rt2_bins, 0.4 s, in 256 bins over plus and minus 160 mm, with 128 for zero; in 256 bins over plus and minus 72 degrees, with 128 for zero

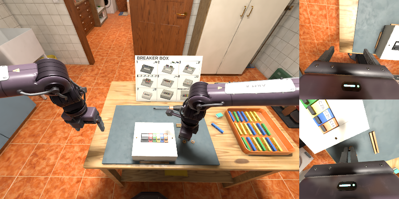R 414 -158 80, 0 0 -100, 94 -35 0, 8. L 400 259 173, 0 0 -100, -1 -100 0, 95. Base. Camera 135 1 652, 67 1 -74, 1 -100 0

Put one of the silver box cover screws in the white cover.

0 126 169 157 128 128 153 254 128 128 128 128 128 128 35 128 128 128
